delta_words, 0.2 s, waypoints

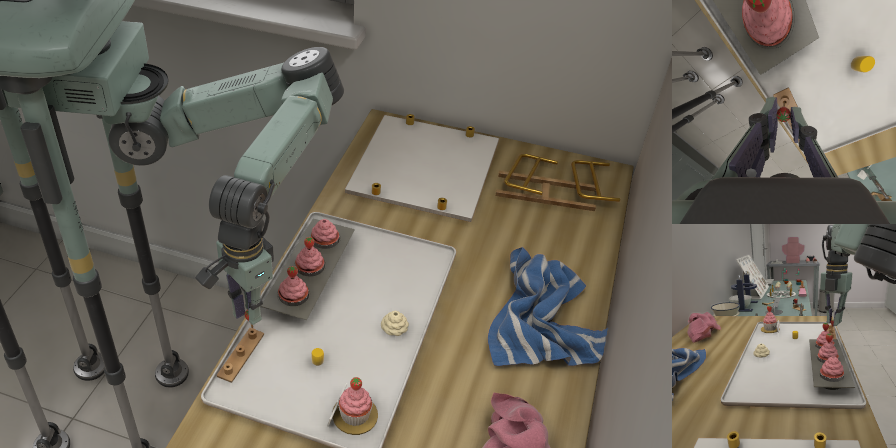R -143 1040 914, 0 100 1, 63 0 -78, 17. Camera 1940, 0 68 74, 100 0 0

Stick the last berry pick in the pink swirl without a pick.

R right 11 up 43 away 20 tipaway 0 close 1
